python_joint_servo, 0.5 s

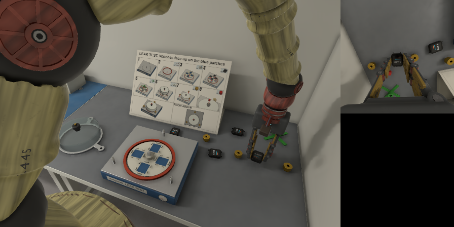R joints 20 33 30 79 0 39 -23, 625 -212 840, -1 0 -100, -5 100 0, 36. Torso joints 234. Base. Camera 66 -241 1393, 65 45 -61, 56 -83 -3
arm.servo_j([0.345, 0.568, 0.527, 1.375, 0.003, 0.672, -0.395])
arm.gripper.move(0.036)
torso.move(0.234)
base.move(0.000, 0.000, 0.000)

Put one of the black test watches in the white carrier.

arm.servo_j([0.299, 0.468, 0.569, 1.485, -0.002, 0.616, -0.175])
arm.gripper.move(0.000)
